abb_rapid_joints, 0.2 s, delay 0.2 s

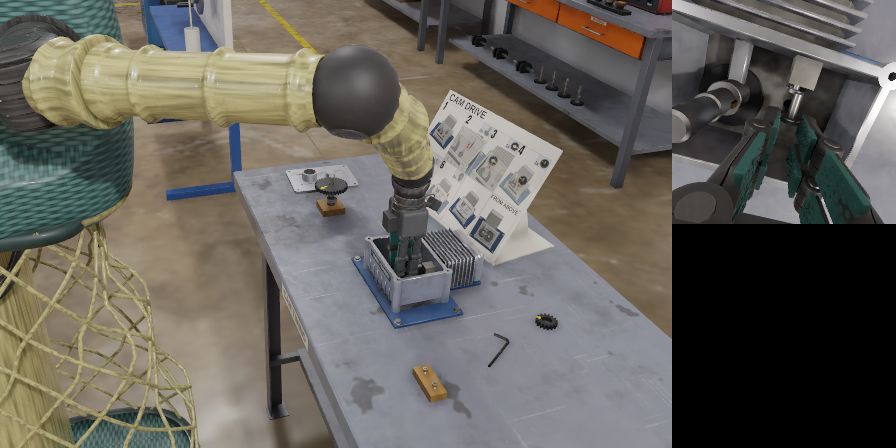R joints 102 38 48 103 -88 -54 -123, 712 -195 944, 0 0 -100, 8 -100 0, 18. Torso joints 845. Base. Camera 260 -1306 1757, 22 83 -52, 97 -25 3
MoveAbsJ [101.7,37.9,48.0,103.4,-88.1,-54.5,-123.3], vmax, fine, tool0;
g_MoveTo 18.3;
Set_torso [844.7];
Set_base [0.0,0.0,0.0];

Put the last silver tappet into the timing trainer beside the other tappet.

MoveAbsJ [100.6,37.6,47.9,102.6,-88.8,-53.6,-123.1], vmax, fine, tool0;
g_MoveTo 0.4;
Set_torso [845.8];
Set_base [0.2,0.0,0.0];
